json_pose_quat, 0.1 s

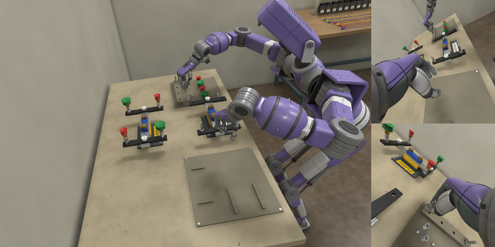R 602 -292 120, 8 1 -100, 98 17 8, 0, tips 15 37 125, 16 57 125, 7 44 64, -10 42 57. L 506 247 195, 0 1 -100, -38 93 0, 42, tips 15 -18 124, 24 -75 126, 6 -75 125, -10 -40 66. Base. Camera 706 982 825, -5 -80 -60, -99 13 -9
{"right": {"position": [0.602, -0.292, 0.120], "rotation": [0.025, 0.643, 0.765, 0.029], "gripper": 0.000, "thumb": [0.015, 0.037, 0.125], "index": [0.016, 0.057, 0.125], "middle": [0.007, 0.044, 0.064], "ring": [-0.010, 0.042, 0.057]}, "left": {"position": [0.506, 0.247, 0.195], "rotation": [0.001, -0.192, 0.981, 0.002], "gripper": 0.042, "thumb": [0.015, -0.018, 0.124], "index": [0.024, -0.075, 0.126], "middle": [0.006, -0.075, 0.125], "ring": [-0.010, -0.040, 0.066]}, "base": [0.000, 0.000, 0.000]}

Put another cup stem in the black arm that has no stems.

{"right": {"position": [0.590, -0.240, 0.128], "rotation": [0.023, 0.642, 0.766, 0.029], "thumb": [0.016, 0.044, 0.122], "index": [0.017, 0.050, 0.123]}, "left": {"position": [0.506, 0.247, 0.196], "rotation": [0.002, -0.192, 0.981, 0.002], "thumb": [0.015, -0.019, 0.124]}}
